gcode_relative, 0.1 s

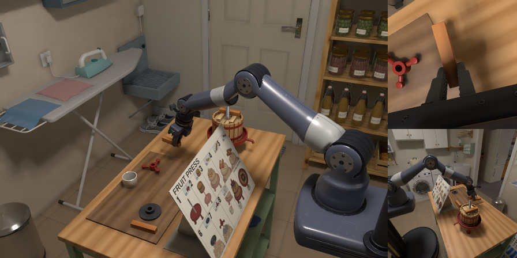R 736 -196 93, 34 -7 -94, -22 -98 0, 19. Base. Camera 127 928 942, 36 -77 -52, -91 -40 -3

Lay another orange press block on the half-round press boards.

G91 G1 X-14.5 Y-13.4 Z15.6 A0.0 B-0.1 C0.9 S1.0
